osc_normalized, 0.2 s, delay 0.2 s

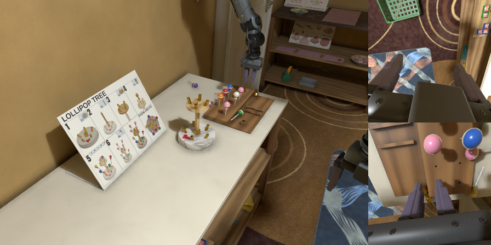R -68 -425 120, 0 0 -100, 32 -95 0, 24. L 534 285 309, 0 0 -100, 0 -100 0, 94. Base. Camera 1113 354 814, -56 -60 -57, -73 68 1

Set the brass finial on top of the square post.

[-0.232, -0.046, -0.113, 0.004, 0.002, 0.196, 0.50, 0.000, 0.000, 0.000, 0.000, 0.000, 0.000, -1.00, 0.000, 0.000, 0.000]
